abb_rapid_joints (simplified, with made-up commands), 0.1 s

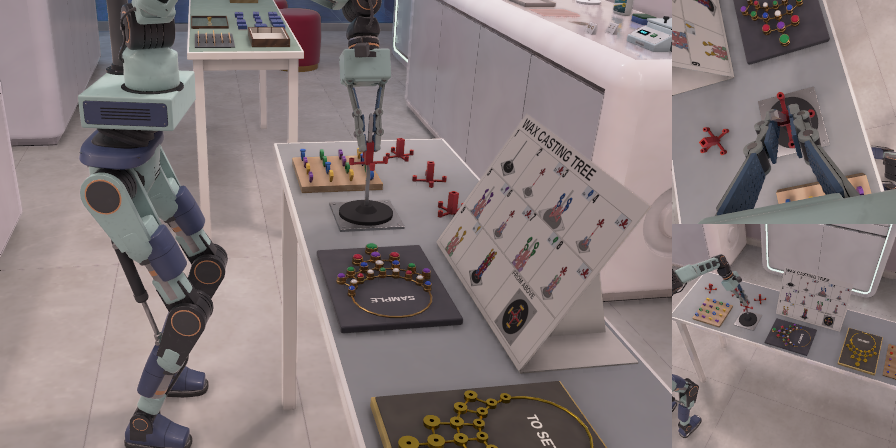R joints 60 50 58 89 -76 68 98, 556 -345 166, 9 -46 -88, -98 -20 0, 15. Torso joints 387. Base. Camera 516 -1766 658, -1 90 -43, 100 3 3
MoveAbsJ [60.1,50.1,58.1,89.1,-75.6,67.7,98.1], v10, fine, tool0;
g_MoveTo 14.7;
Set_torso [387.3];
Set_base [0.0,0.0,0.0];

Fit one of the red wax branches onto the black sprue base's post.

MoveAbsJ [59.1,53.3,55.3,90.9,-79.3,64.5,102.1], v300, fine, tool0;
g_MoveTo 10.0;
Set_base [0.0,0.2,0.0];
